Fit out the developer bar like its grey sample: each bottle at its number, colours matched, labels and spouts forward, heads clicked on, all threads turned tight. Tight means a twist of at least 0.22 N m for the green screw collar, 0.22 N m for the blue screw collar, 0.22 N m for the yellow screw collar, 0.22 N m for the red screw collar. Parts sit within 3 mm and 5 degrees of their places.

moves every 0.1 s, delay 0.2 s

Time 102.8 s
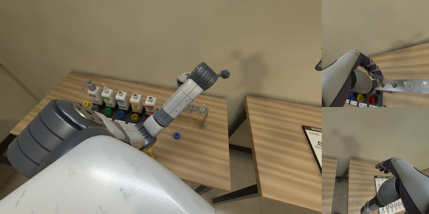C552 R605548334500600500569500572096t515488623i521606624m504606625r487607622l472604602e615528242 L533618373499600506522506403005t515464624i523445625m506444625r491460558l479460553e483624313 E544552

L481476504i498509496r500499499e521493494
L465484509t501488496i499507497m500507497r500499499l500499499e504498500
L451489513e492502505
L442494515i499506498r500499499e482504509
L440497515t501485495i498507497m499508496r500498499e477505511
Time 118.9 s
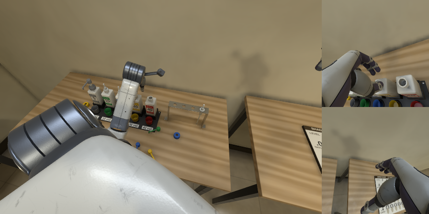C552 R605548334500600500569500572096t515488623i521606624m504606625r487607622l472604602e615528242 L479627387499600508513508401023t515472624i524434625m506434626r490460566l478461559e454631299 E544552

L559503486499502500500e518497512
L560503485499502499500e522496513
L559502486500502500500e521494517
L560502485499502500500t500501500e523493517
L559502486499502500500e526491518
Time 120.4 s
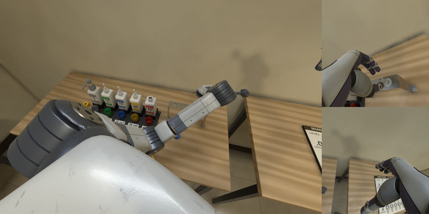C552 R605548334500600500569500572096t515488623i521606624m504606625r487607622l472604602e615528242 L557636368499600507504507400026t515474624i524433625m506432626r490460566l478461559e489624309 E544552

hold
L500507500
L500514499499500499500t500498500i500501500m500501500
L500519499t500499500
L500520499t500499500e491502503
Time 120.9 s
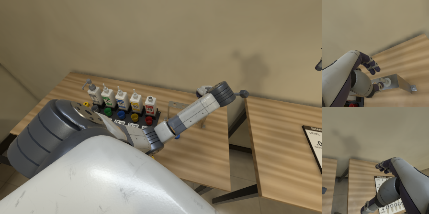C552 R605548334500600500569500572096t515488623i521606624m504606625r487607622l472604602e615528242 L556637368500600507504507400026t515474624i524433625m506432626r490460566l478461559e488625308 E544552

L500518499t500494499i500503500m500503499r500500499e490500507
L500514500t500499500i500501500m500502500r500501500e492500506
L500508500r500501500e496500503
L500502500500500500500r499500500
L500500500r500499500
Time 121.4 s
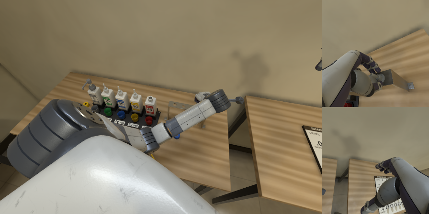C552 R605548334500600500569500572096t515488623i521606624m504606625r487607622l472604602e615528242 L557646367500600506504506400020t515470624i524435625m506435625r490460566l478461559e484626309 E544552

hold
Lt500495500i500505500m500506500
hold
Lt500495500i500505500m500506500
Lt500495500i500506500m500506500
Lt500496500i500505500m500506500
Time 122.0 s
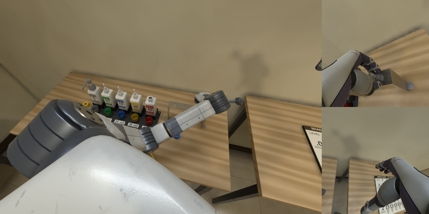C552 R605548334500600500569500572096t515488623i521606624m504606625r487607622l472604602e615528242 L557647367500600506504506400013t515467624i524439626m506440626r490459566l478461559e484626309 E544552

Lt499500500i500506500m500501499
Li500506500
Lt500494498i499502499m500505498
Lt501486496i498504497m500508497r500500497l501499498
Lt502484495i498505497m500509497
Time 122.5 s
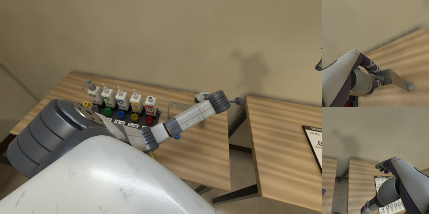C552 R605548334500600500569500572096t515488623i521606624m504606625r487607622l472604602e615528242 L557647367500600506504506400008t515467625i525446626m506442626r490459566l478461559e484625309 E544552

L500498500r500500497l501499497
L500487500r500500497e498495513
L500473500l500500498e500491520
L500458500i499507497m499509496r500500497l500500498e508489518
L501447500r500500497l500500498e516486516
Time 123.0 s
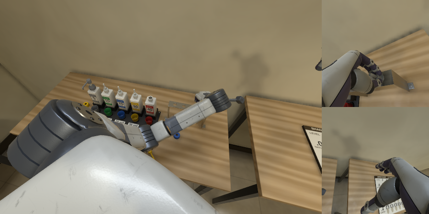C552 R605548334500600500569500572096t515488623i521606624m504606625r487607622l472604602e615528242 L557643367500600506504506400005t516464624i524445625m507443626r490459562l479460556e483625311 E544552

L501440500l500499498e521483518
L500439500t500486495i498505498r500499497l500499498
L500447500t500485495l500499498e528485505
L498458501t501483495i498507498m499509496e536492483
L488469503t501482493i498508497m499510495r499499499l500499499e530499475
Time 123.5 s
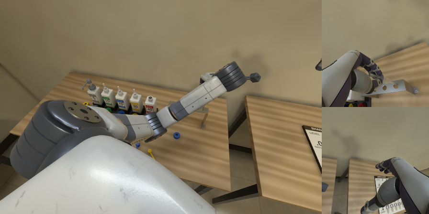C552 R605548334500600500569500572096t515488623i521606624m504606625r487607622l472604602e615528242 L557613367501600506504506400005t516464624i524445625m506444626r490459558l479459552e491617321 E544552

L475478505t501481493i498509497m499511495e517502480
L458486510i498509496m500511495r499499499e501507487
L445491514t500483493r500499499e490509493
L438494517e484510497
L436496517e482509501
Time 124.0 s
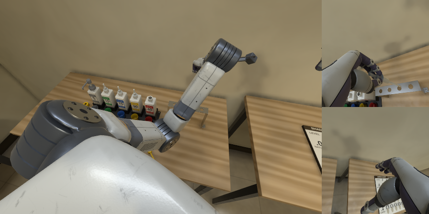C552 R605548334500600500569500572096t515488623i521606624m504606625r487607622l472604602e615528242 L543600371501600506504506400003t516463624i524445625m506444626r490458556l478458551e502616313 E544552

L438497515e481507504
L438496515e482505507
L439496515e483502509
L440496515e483501511
L446499514e482501510
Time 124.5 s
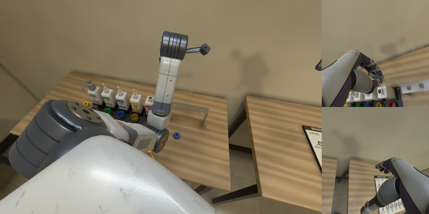C552 R605548334500600500569500572096t515488623i521606624m504606625r487607622l472604602e615528242 L509598379501600506504506400004t516463624i524446625m506444626r490457556l478458551e493620313 E544552

L457504511
L473509507
L487512503
L496509500t499485495i498506498m499510496
Lt498488496i498505498m499508496
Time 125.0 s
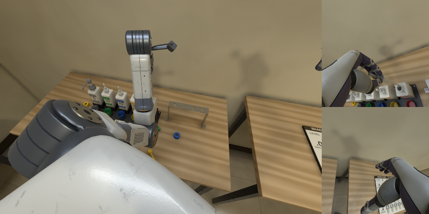C552 R605548334500600500569500572096t515488623i521606624m504606625r487607622l472604602e615528242 L487600385501600506504506400004t516463624i524446625m506444626r490457556l478458551e485622316 E544552

hold
hold
L501501501500500503500t499487496
L501503501501500506500
L501506500501500505500
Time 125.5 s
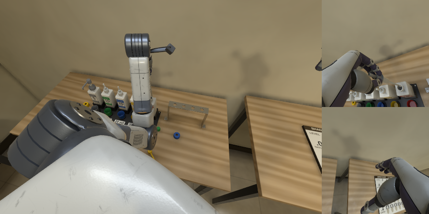C552 R605548334500600500569500572096t515488623i521606624m504606625r487607622l472604602e615528242 L486601385500600506504506400004t516464624i524445625m505444626r490457556l478458551e483623315 E544552

L500510500500499503500
L500516500
L500523500
L500534500
L500543500e472515470
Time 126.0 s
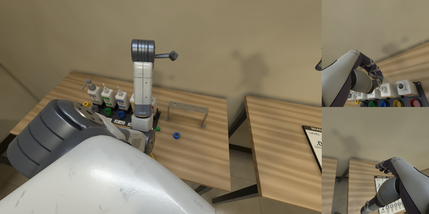C552 R605548334500600500569500572096t515488623i521606624m504606625r487607622l472604602e615528242 L486607385493600506505507400004t516464624i524445625m505444626r490457556l478458551e481625311 E544552

L500550500e452515472
L499552500t498486495i499506498e446511476
L499547500t499484495i498507498m500509496e452505482
L500538500t499483493i498508497m500510495e459500489
L501527500t499482493m500511495e470498494
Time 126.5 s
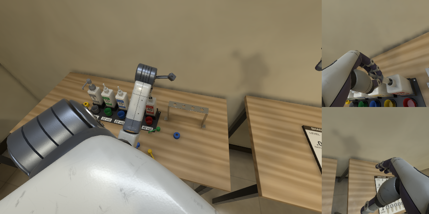C552 R605548334500600500569500572096t515488623i521606624m504606625r487607622l472604602e615528242 L486632385493600506505506400004t515464624i524445625m505444626r490457556l478458551e464632297 E544552

L500518499t498488496i499506498m501509496e483499495
L500509500i499505498
hold
Lm499509496
hold
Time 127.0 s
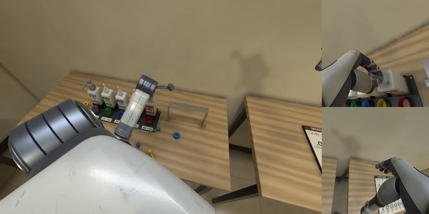C552 R605549334500600500569500572096t515488623i521606624m504606625r487607622l472604602e615529242 L486643385493600506505507400004t515464624i524446625m507443626r490457556l478458551e451632294 E544552

Lt499490497i499503499m499507497
Lt500497499i500501500m500502499
Lt500501500i500499500m501499500
Lt500503500i500497500m501497500
Lt500505500i500495500m501495500
Lt500509500i500489500m500490499r500500503l501502503
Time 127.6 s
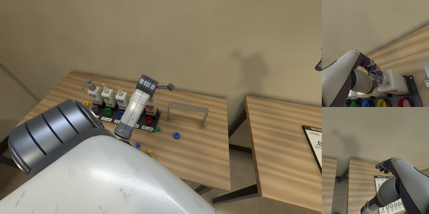C552 R605549334500600500569500572096t515488623i521606624m504606625r487607622l472604602e615529242 L486643385493600506505507400006t515465625i524445625m506442627r490457556l478458551e451632294 E544552

Lt500506500m499492499r500501504l500501503
Lt500502500i499495500m499497499r500502507l500501504
Lr500501504l500501502
Lr500499503l501502504
L500498500m500501500r500500502
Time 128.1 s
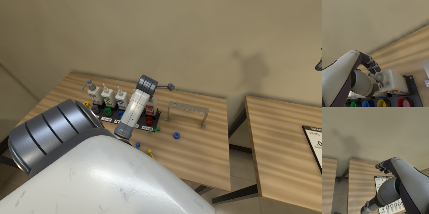C552 R605549334500600500569500572096t515488623i521606624m504606625r487607622l472604602e615529242 L486643385493600506505507400025t515473625i524434625m506433626r490459560l478459554e451632294 E544552

L500488500r500500502
L500475500l500500502
L500461500r500501501
L499449500r500501501
L498443502r500501501
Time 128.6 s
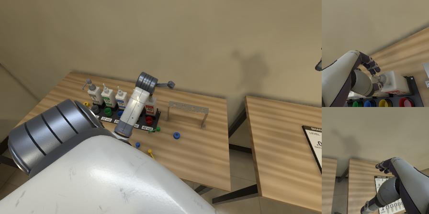C552 R605548334500600500569500572096t515488623i521606624m504606625r487607622l472604602e615528242 L486638385494600506505507400023t515472625i523434625m506434625r490459565l479461558e452631296 E544552

L497444503500499500500t500501500
L495452504500498500500
L492466505499497500500i500499500m500499500
L489484507499495500500
L486500508500494500500t500502500i500498500m500498500
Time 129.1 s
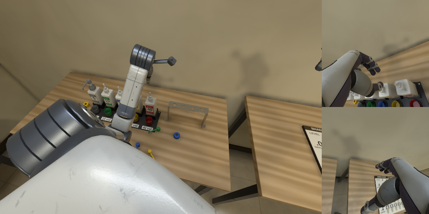C552 R605549334500600500569500572096t515488623i521606624m504606625r487607622l472604602e615529242 L484610386494600507506507400024t515473625i523434625m506434625r490460566l479461560e457625315 E544552

L479517505500492500500
L473530501500490499500t500503500i500497500m500497500
L466539493500487499500e482515463
L461543486500485499500t500503500i500497500m500497500
L459542480500485499500
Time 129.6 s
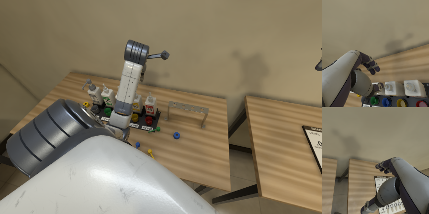C552 R605549334500600500569500572096t515488623i521606624m504606625r487607622l472604602e615528242 L475612389494600505519506402028t515475625i523432625m506432625r490460566l479461560e455626314 E544552

L459541477500486499500t500503500i500497500m500497500
L459541476500486500500m500498500e474504452
L459541475500486500500t501503500i500497500m500497500e457495455
L459540473500485499500e453488457
L460539472500485499500t500503500i500498500m500497500e458485459
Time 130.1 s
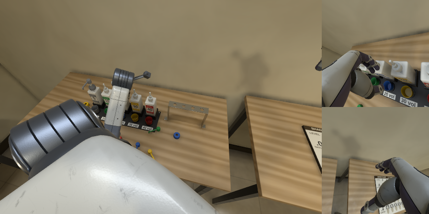C552 R605548334500600500569500572096t515488623i521606624m504606625r487607622l472604602e615528242 L453635378495600503545505411036t514479625i523427625m506427625r490460566l479461560e445632288 E544552

L461538470500486499500e462482461
L462537468500486499500t500503500i500497500m500498500e465479462
L462535465500485499500i500498500e467475464
L463533462500485499500t500503500i500497500m500497500e467471468
L464530459500486499500m500498500e470469469
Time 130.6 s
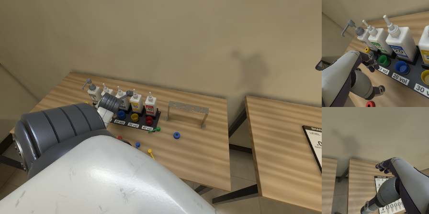C552 R605548334500600500569500572096t515488623i521606624m504606625r487607622l472604602e615528242 L432656362496600502567504426043t515482625i524424625m506424626r490460566l479461560e423623265 E544552

L466528458500486499500t500502500i500498500m500498500e475470471
L472526462500488499500e479472478
L478524470500490499500i500499500e490482483
L487523481500494499500e500495489
L495520492500497500500e505503496
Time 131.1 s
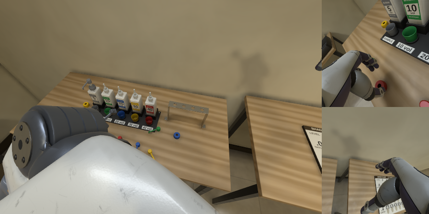C552 R605548334500600500569500572096t515488623i521606624m504606625r487607622l472604602e615529242 L413672341497600501584503446049t515485625i524421625m506421626r490460566l479461560e408608250 E544552

L499511498e503504500
L500504500e501501500
hold
hold
L501507501
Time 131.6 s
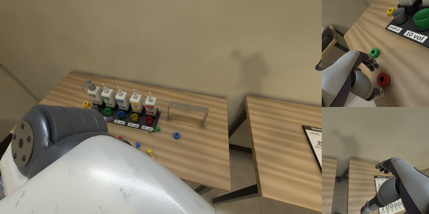C552 R605548334500600500569500572096t515488623i521606624m504606625r487607622l472604602e615528242 L410680336497600501587503451050t515486625i524421625m506421626r490460566l479461560e408607247 E544552

L501515501t500499500m500501500e498502506
L501517501t500494499i500503500m500503499r500500499l500500499e498502507
L500514500500501500500t500499500i500501500m500501500r500500501l501500500
L500508500t500493499i500504500m500504499r500500499l500500499
Lt500501500i500501500m500500501r500500501l500500501
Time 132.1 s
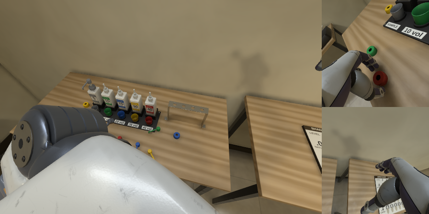C552 R605548334500600500569500572096t515488623i521606624m504606625r487607622l472604602e615528242 L410685336497600501587503451047t515484624i524421625m506422625r490460566l479461559e408608249 E544552

L500500500m500499500
Li500499500
Lt500496500i500505500m500505500
Lm500505500
Li500505500m500505500
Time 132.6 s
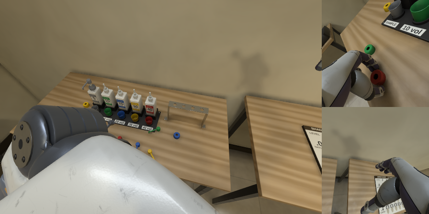C552 R605548334500600500569500572096t515488623i521606624m504606625r487607622l472604602e615528242 L410687336498600501587503450045t515483624i524423625m506422625r490460566l478461560e409608249 E544552

Lt500496500i500505500m500505500
Li500505500m500505500
Lt500501500i500505500m500501500
Lt500494499i500502499m500503499r500500499l500500499
Lt501482496i499506498m500507497r500500497l501500497
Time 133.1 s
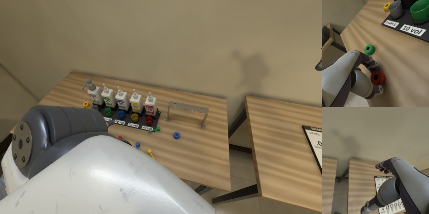C552 R605548334500600500569500572096t515488623i521606624m504606625r487607622l472604602e615528242 L410687336498600501587503450033t515478624i524431626m506430626r490460566l478461560e409608249 E544552

Lt503472492i498511497m499512496
Lt503472491i498513496m499513495r500500497l501499497
L500498500t503472491i498514496m499514495r500500497l501500497
L502488501m500515495r500500497l500500498
L506476504r500500497l500500498
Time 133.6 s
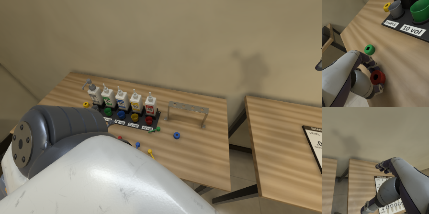C552 R605548334500600500569500572096t515488623i521606624m504606625r487607622l472604602e615528242 L410687336498600501587503450030t515476624i523432625m506430625r490460563l479461557e409608249 E544552

L518468512t502473491r500500497l500500498
L530464520e500508519
L540464526i499514496r500499498l500499498e504515530
L545466529e510521538
L546467530e515523544
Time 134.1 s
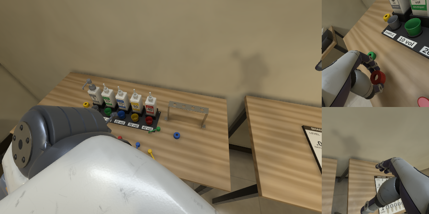C552 R605548334500600500569500572096t515488623i521606624m504606625r487607622l472604602e615528242 L417674341498600502587503450030t515476624i523432625m506430625r490460559l479461553e408609253 E544552

L546467531500501500500r499499499l500499499e518522548
L546467530e522520552
L545468529e526517554
L540472526r500499499l500499499e525512549
L534476523e536515535
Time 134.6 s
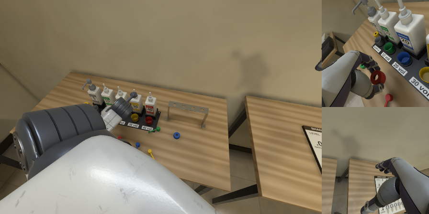C552 R605548334500600500569500572096t515488623i521606624m504606625r487607622l472604602e615528242 L442656357497600502586503450030t515476624i524432625m506430625r490459557l478459552e416620276 E544552

L532477521500501499500e567526516
L538474524e596528512
L543470526e599515520
L546468529500501501500e587500528
L544470529e573490529
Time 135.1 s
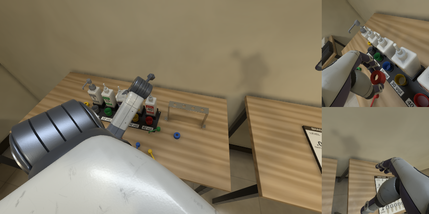C552 R605548334500600500569500572096t515488623i521606624m504606625r487607622l472604602e615528242 L462641370499600502586502449030t515476624i524432625m506430625r490458556l478458551e447631293 E544552

L537476525e554486524
L529484519e534487519
L518497511
L509507506
L503507502
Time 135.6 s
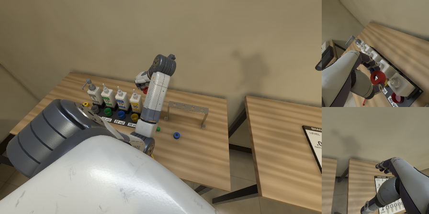C552 R605548334500600500569500572096t515488623i521606624m504606625r487607622l472604602e615528242 L483627384498600501585503448030t515476624i524432625m506430625r490458556l478458551e481627306 E544552

L501503501
L500501500
hold
hold
hold
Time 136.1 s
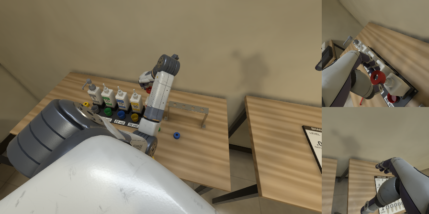C552 R605548334500600500569500572096t515488623i521606624m504606625r487607622l472604602e615528242 L486629385498600502585503448030t515476624i524432625m506430625r490458556l478458551e483627306 E544552

L500506501499500500500
L501513501
L501520501
L500524500
L500522500
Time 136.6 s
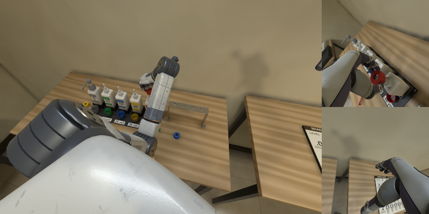C552 R605548334500600500569500572096t515488623i521606624m504606625r487607622l472604602e615528242 L486633386498600501585502448030t515476624i524432625m506430625r490458556l478458551e482627306 E544552

L500519500500500500500
L500516500
L500513500
L500507500
hold
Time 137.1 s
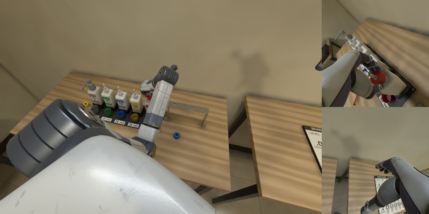C552 R605548334500600500569500572096t515488623i521606624m504606625r487607622l472604602e615528242 L486644386498600500585502448030t515476624i524432625m506430625r490458556l478458551e481629301 E544552

hold
hold
hold
L500501500499524500500e475507490
L499501500500548500500e440511487
L499501499500558500500e410505495
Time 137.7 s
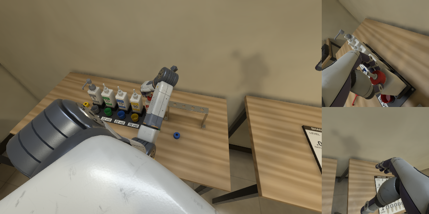C552 R605548334500600500569500572096t515488623i521606624m504606625r487607622l472604602e615528242 L486645386498600501585502448030t515476624i524432625m506430625r490458556l478458551e481629300 E544552

L499501499500560500500e408495500
L500502499500560500500
L501502499500559499500
L501501499499560499500
L500501499499560499500
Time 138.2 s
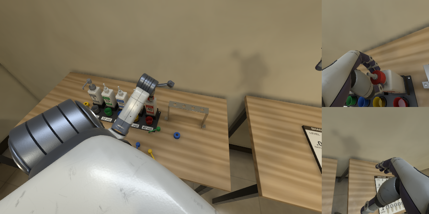C552 R605548334500600500569500572096t515488623i521606624m504606625r487607622l472604602e616528242 L486645386498600502503502400030t516476624i524432625m506431625r490458556l478458551e443629298 E544552

L500501500500559499500
L499501500500559499500e470463534
L499501500500559499500
L500501500500559499500e503475542
L500501500499559499500
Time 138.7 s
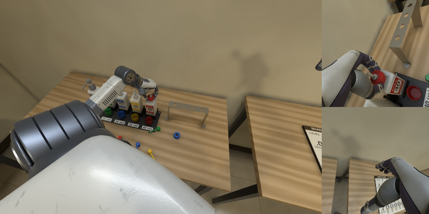C552 R605548334500600500569500572096t515488623i521606624m504606625r487607622l472604602e615528242 L486645385500600502412501452030t516476624i524432625m506431625r490458556l478458551e416611311 E544552

L500501500499559499500
L499501500500560500500
L499500500500555500500
L500500500499535500500
L500500500499513500500
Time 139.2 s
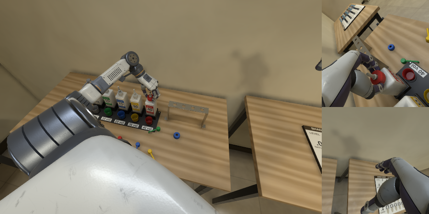C552 R605548334500600500569500572096t515488623i521606624m504606625r487607622l472604602e615528242 L486645385502600500417502555030t516476624i524432625m506431625r490458556l478458551e424599334 E544552

hold
Lt500472491r500499500
hold
hold
L501500501t501479494i498510497m500511496
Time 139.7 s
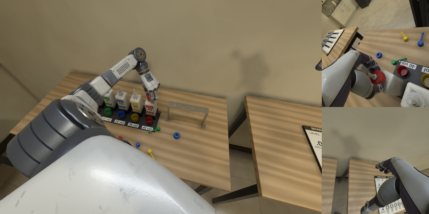C552 R605548334500600500569500572096t515488623i521606624m504606625r487607622l472604602e615528242 L486645385502600499438503578030t516476624i524432625m506431625r490458556l478458551e430597340 E544552

L501500501500499500500t500493499i499503500m500504499
Lt500501500i500499500m500499500
L500500500500495500500t500503500i500497500m500497500
L500501500500475500500t500504500i500495500m500495500
L500501500500454500500t500505500i500493500m500494500r500502503l500502504e469512470
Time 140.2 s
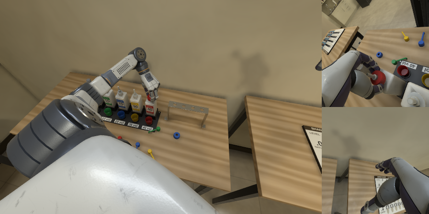C552 R605548334500600500569500572096t515488623i521606624m504606625r487607622l472604602e615528242 L486645385502600499437503577032t515478624i524431625m507430626r490457556l478458551e430597340 E544552

L499500500500443500500t500503500i500495500m500497500r500503504l500501503
L499499499500441500500i500498500r500502506l501502506
L499498499500442500500l501500503e477517456
L500499500500444499500l500500503
L501500500500444499500r500500502l500500502e499524460
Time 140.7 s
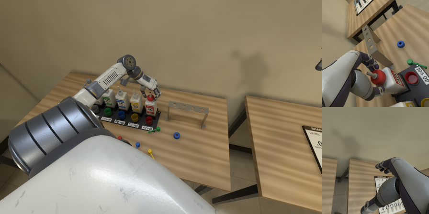C552 R605548334500600500569500572096t515488623i521606624m504606625r487607622l472604602e615528242 L486645385502600500400502509044t515483624i524424625m507424626r490460560l478460555e416602324 E544552

L501500500500444500500r500500502
L501499500501442500500t500499500r500500502e530537468
L501499500501442501500r500500502l500500501
L501500500500441501500
L502500501500440501500
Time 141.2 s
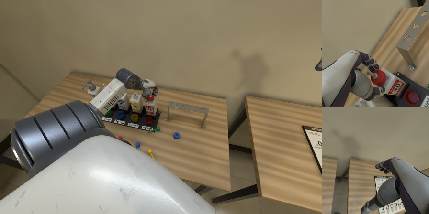C552 R605548334500600500569500572096t515488623i521606624m504606625r487607622l472604602e615529242 L486645385502600501443502418044t515483624i524424625m507424626r490460565l478460558e419617304 E544552

L502500500500440501500l501501501
L502499500500440501500t500497500i500504500m500504500
L502499500500441501500t500495500i500505500m500506500
L502500500500443501500i500505500m500506500
L502500500499461502500t500496500i500505500m500506500
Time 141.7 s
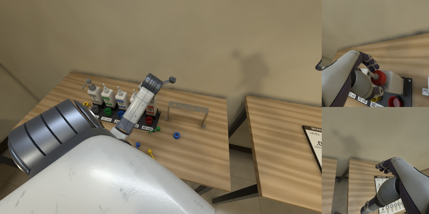C552 R605548334500600500569500572096t515488623i521606624m504606625r487607622l472604602e615528242 L485645385500600502547502412041t515481624i524425625m507425626r490460566l479461560e453631300 E544552

L502499500499485502500t501499500i500501500m500501500
L500500500500517501500t502490498i499504499m499504498r500500498l500500498e481502496
L499500499500543500500t503482496i499507498m499508497r500500497l500500497
L498500498500555500500t502479494i499510497m499510496r500500497l501500497
L499500499500558500500m500509497r500500497l501499497e433495488
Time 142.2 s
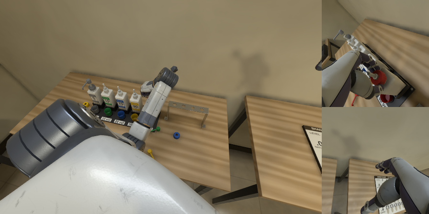C552 R604549334500600500569500572096t515488623i521606624m504606625r487607622l472604602e614528242 L486645385498600502581503441033t515478624i524430625m506431626r490460566l479461559e467630304 E544552

L500500500500559500500t500480495i499512498m500510497r500500497
L500500500500559499500r500500497l500500498
L500500500500559499500r500500497l500500498
L500500500500560499500
L500500500500558499500i498511497r500499497l500499498e451459528
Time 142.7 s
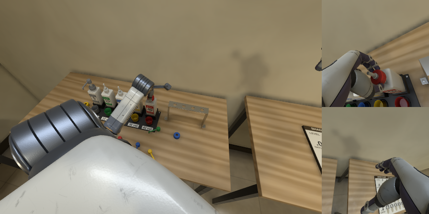C552 R605549334500600500569500572096t515488623i521606624m504606625r487607622l472604602e615529242 L486645385500600502489502401030t516476624i524430626m506432625r490460561l479460555e434626299 E544552

L499500501500557499500e467461533
L500500501499557499500
L500500501499556499500t500479494r499499499l500499499e500473540
L500500501500557499500
L500500501500558499500
